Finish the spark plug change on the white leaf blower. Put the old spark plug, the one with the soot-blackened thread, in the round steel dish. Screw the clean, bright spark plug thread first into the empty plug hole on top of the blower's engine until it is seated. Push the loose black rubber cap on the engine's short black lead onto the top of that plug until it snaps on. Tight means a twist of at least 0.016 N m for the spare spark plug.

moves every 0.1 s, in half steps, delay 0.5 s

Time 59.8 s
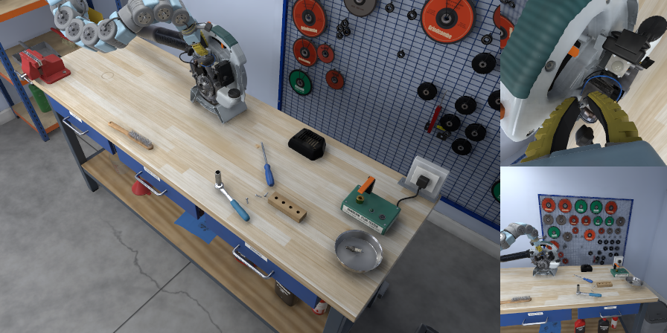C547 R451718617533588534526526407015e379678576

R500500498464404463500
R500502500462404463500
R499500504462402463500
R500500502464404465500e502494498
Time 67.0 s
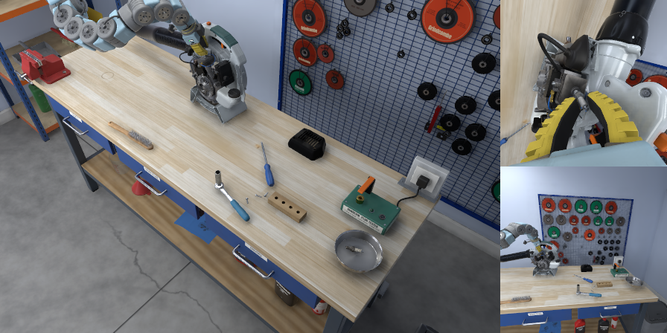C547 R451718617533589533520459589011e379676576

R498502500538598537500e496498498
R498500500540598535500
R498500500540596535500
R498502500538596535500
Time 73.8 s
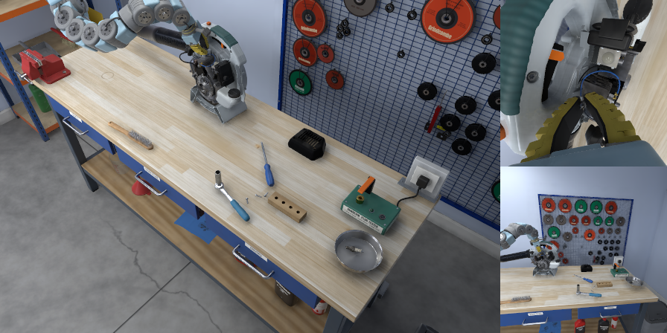C547 R451718617533589532462544419004e379678577

R500500498536584531510
R500500498509516505508
R500500500481442477500e495496493
R500500500466410465500
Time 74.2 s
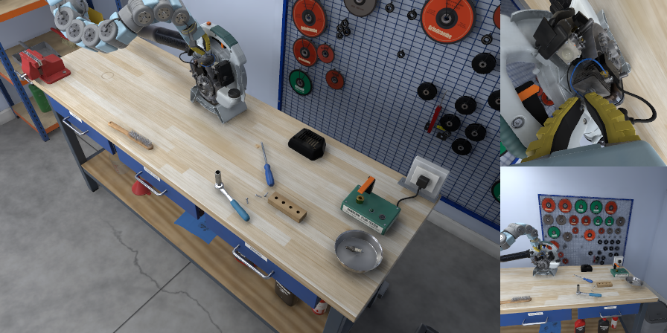C547 R451719617534589531411541481004e379679578

R500500500464404463500
R500500502464402463500e497492494
R500500500464402463500
R500500500464404463500
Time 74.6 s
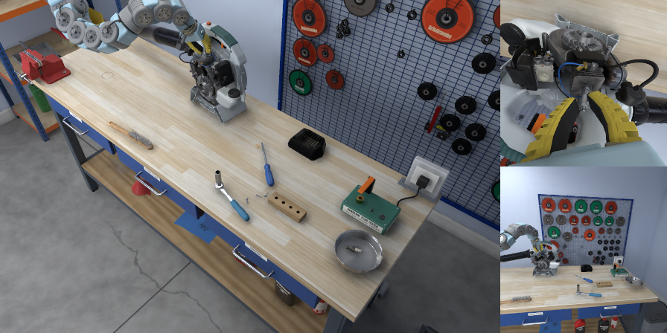C547 R451718617534588532406530515015e379680577

R500500500464404463500
R500500500464404463500e501494496
R500498500462404463500
R500500500462404463500
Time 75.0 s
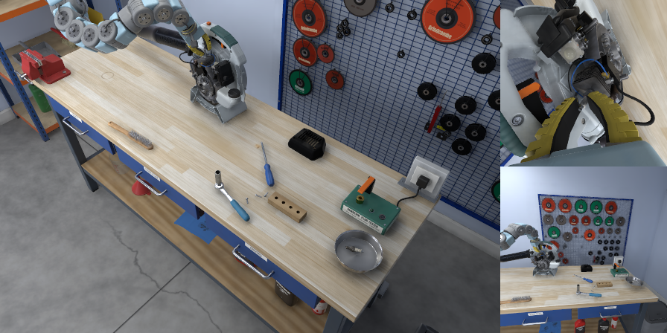C547 R451719617534588533434547441015e378679576

R500500500464404465500
R500500500464404465500e504494499
R500500500462402463500
R500500500462402463500
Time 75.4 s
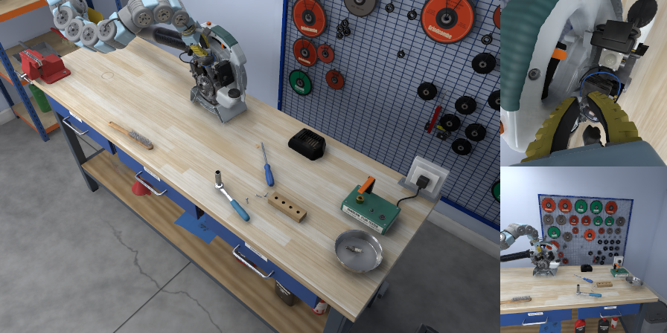C547 R451719617534588534506534406015e378678576

R500498502464404463500
R500500500464404463500e500494498
R500500500462404463500
R500500502464404463500
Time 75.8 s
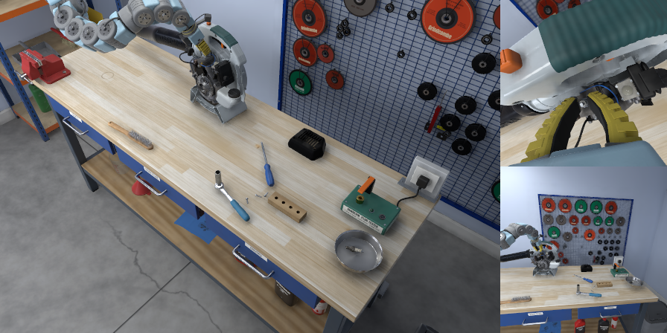C547 R452719617533588534574498432015e378677576

R500500500464402465500
R500500500462404463500e498494498
R500500500464404463500
R498500500464404465500
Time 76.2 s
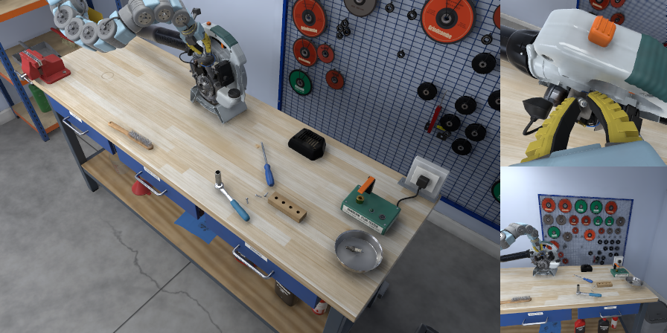C547 R451719617533588533593464504015e378677576

R502498500466410465500
R500500500478444479500
R500500500493480493500
R500500500
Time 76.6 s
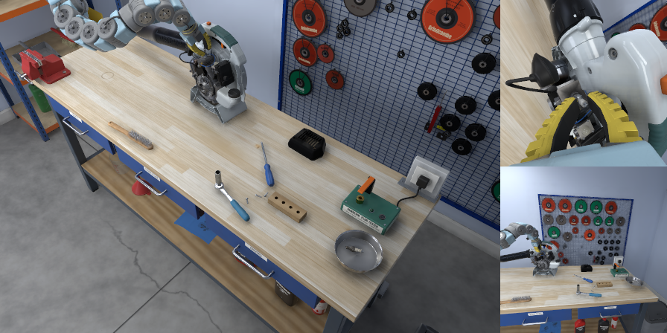C547 R451719617533588533551454573015e379677576

hold
R500500500504508502485
R500500500516542516500e498494498
R500500500528578530500
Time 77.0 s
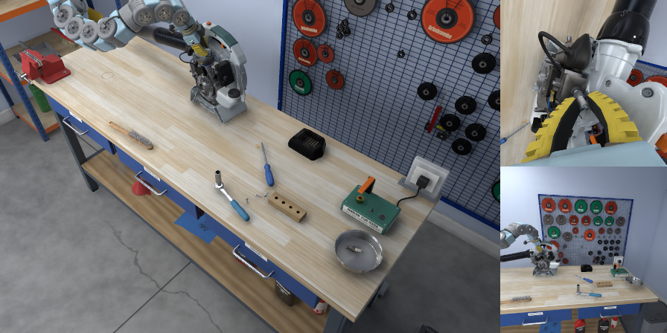C547 R451718617533589533498466594015e379677576

R500500500534594535500
R500502498536596535500
R500502498538596537500e498500498
R500502500538598537500
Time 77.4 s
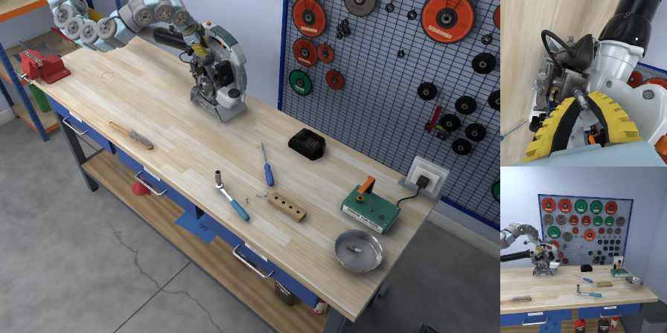C547 R451718617533588533505464593010e379677576

R500500500538598537500
R500500500538596537500
R500500498540596537500e499500496
R500500500538598535500
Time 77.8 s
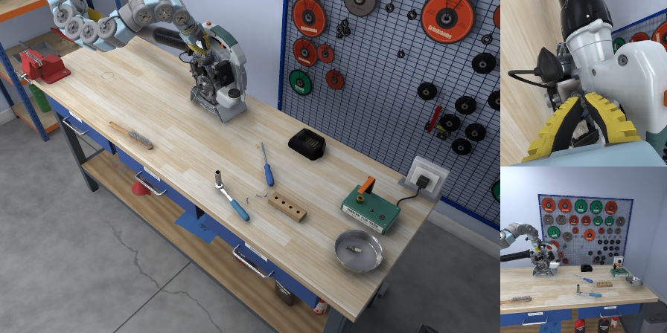C547 R451718617533588533570453554003e379677576

R500500500536598535500
R500500500538596535500
R500500498538598535500e496502498
R500500498538598537500
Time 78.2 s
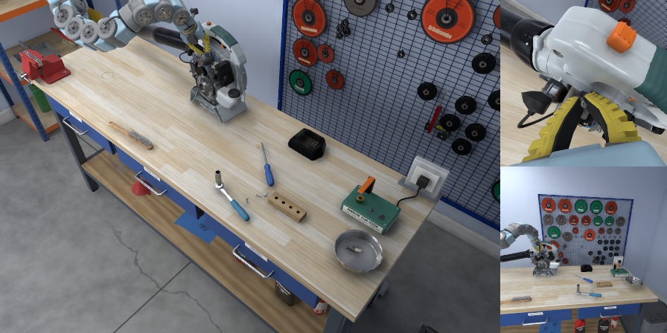C547 R451718617532589533594473479004e379677576

R500500500538596537500
R500500500538596537500e500502500
R500500498538598535500
R500500498538598535500
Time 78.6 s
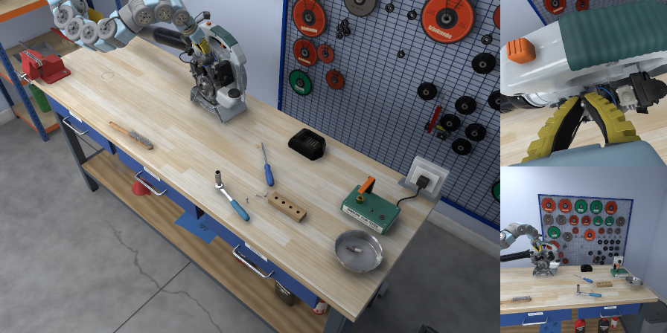C547 R451718617534588533556510418003e378678576

R500500498540598535500e498504498
R500500498538598535500
R500500500538596535500
R500500500538596535500
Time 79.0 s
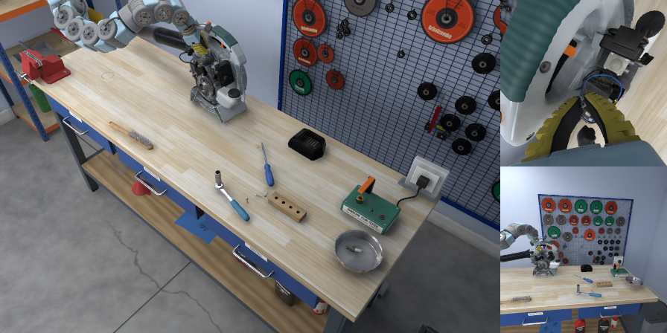C547 R451719617533589532481540410004e379678577

R500500498540598537500e502504500
R500500498536584533510
R500500498509516505508
R500500500481442477500
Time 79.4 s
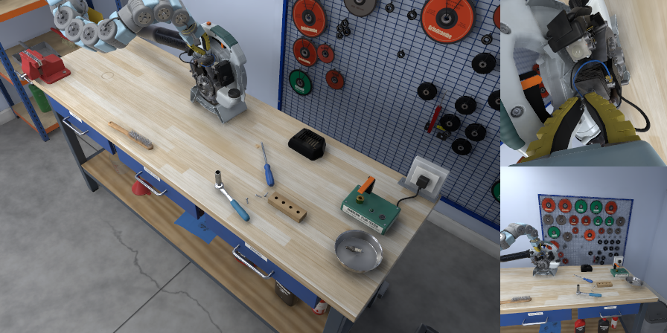C547 R451718617534589532419545462003e378679577

R500502502466410465500
R500500500464404463500e495492493
R500500500464402463500
R500500500464402463500
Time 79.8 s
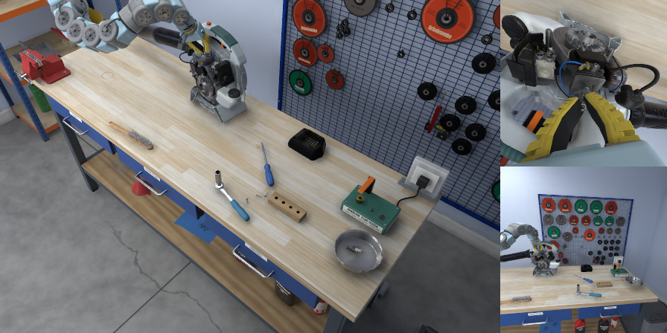C547 R452718617533589532407525527016e379680577

R500500502464404463500
R500500500464404463500e499492496
R502500500464406465500
R500500500464406465500
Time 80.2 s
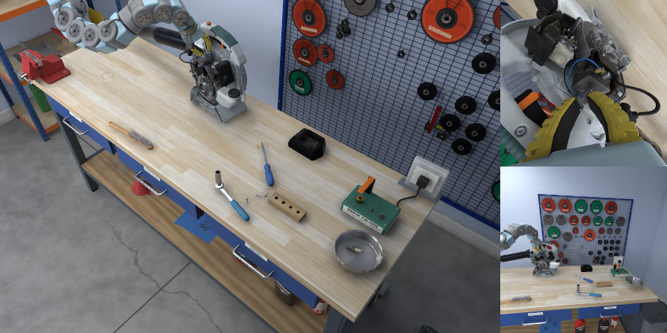C547 R451719617534588533427547449015e378679577

R498500500466406465500
R500500500466408465500
R500500500464408463500e500494498
R500500500464406463500
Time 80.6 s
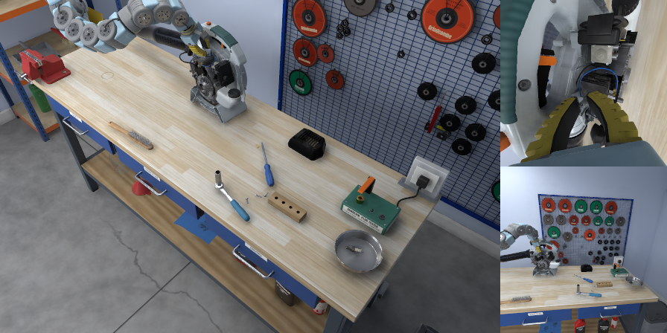C547 R451719617534588533486540409015e378678576

R500500500462404463500
R500498502464402463500
R500500500464402465500e504494497
R500500498462404465500
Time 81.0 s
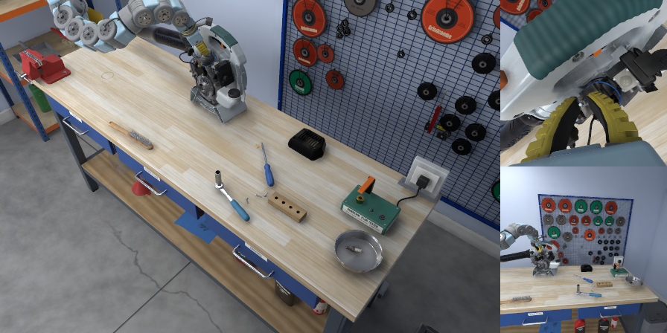C547 R452719617533588534557510419015e378678576

R500500502464404463500
R500500500464404463500
R500500500464404463500e498496498
R500500500464404463500
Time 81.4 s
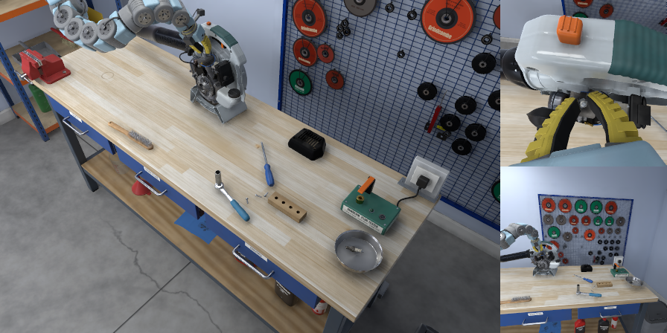C547 R451719617533588534594472481015e379677576

R500502500462402463500
R500500500464406465500e501496496
R500500500477438477500
R500500500491476491500
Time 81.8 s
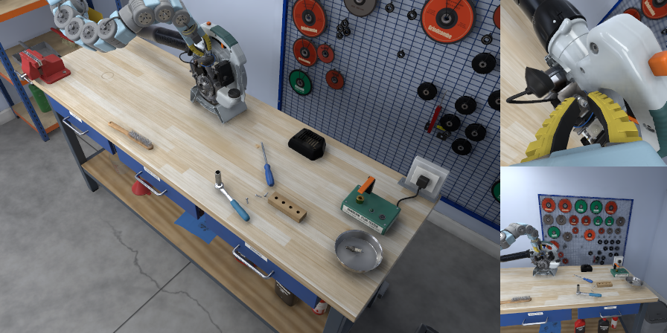C547 R451719617533588533569454555015e379677576

hold
hold
R500500500516540514485
R500500500530582530500e500498500
